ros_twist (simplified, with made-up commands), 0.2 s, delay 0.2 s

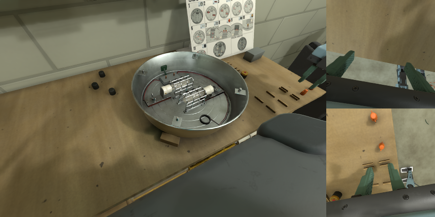R 309 -705 72, 1 0 -100, -100 -1 -1, 32. L 342 412 148, 0 -1 -100, 0 -100 1, 110. Base. Head -26 52. Camera 193 -33 412, 56 -27 -78, -43 -90 0

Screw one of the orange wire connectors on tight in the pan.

right_twist: {linear: {x: -0.010, y: -0.023, z: -0.013}, angular: {x: 0.00, y: 0.00, z: 0.00}}
right_gripper: {position: 0.032}
left_twist: {linear: {x: 0.000, y: 0.000, z: 0.000}, angular: {x: 0.00, y: 0.00, z: 0.00}}
left_gripper: {position: 0.110}
cmd_vel: {linear: {x: 0.000, y: 0.000}, angular: {z: 0.00}}
head: {pan: 0.00, tilt: 0.00}
